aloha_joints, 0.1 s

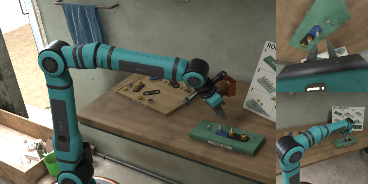R joints 55 1 101 16 60 -42, 494 -522 961, 38 -13 -92, 32 95 0, 31. Camera -495 -1451 1809, 49 74 -46, 78 -61 -14
[0.956, 0.017, 1.755, 0.275, 1.047, -0.728, 0.28]

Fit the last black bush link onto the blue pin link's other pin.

[0.891, -0.067, 1.836, 0.279, 1.055, -0.742, 0.28]
